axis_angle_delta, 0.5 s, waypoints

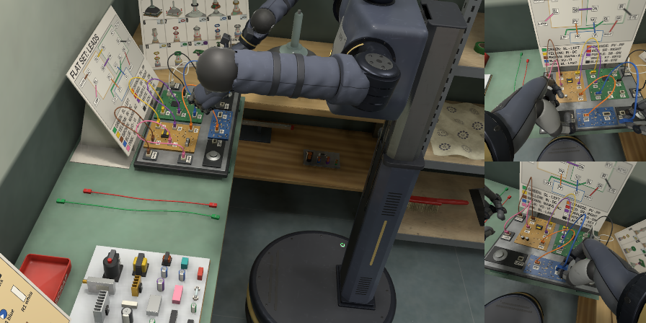R 400 -211 927, -10 36 -93, 97 -16 -16, 0, tips 16 37 124, 17 55 126, 7 45 63, -10 43 56, -22 41 51. L 439 -61 959, -11 -52 -85, -93 -24 26, 21, tips 17 -21 106, 17 -72 108, 7 -44 74, -10 -40 66, -21 -39 60. Base. Camera 308 1279 1899, 1 -76 -65, -99 -8 7

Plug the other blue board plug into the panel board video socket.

right position: 2.1 -0.4 -8.0; rotation: -0.35 -0.73 0.59 13.4; thumb: 0.1 1.1 -0.4; index: 0.2 -1.0 -0.4; middle: 0.0 0.0 0.1; ring: 0.0 0.0 0.0; little: 0.0 0.0 0.1
left position: -0.4 -0.1 -0.2; rotation: -0.23 0.58 -0.78 2.1; thumb: 0.0 0.0 0.1; middle: 0.0 0.0 0.0; little: 0.0 0.0 0.0
base: 0.0 0.0 0.0
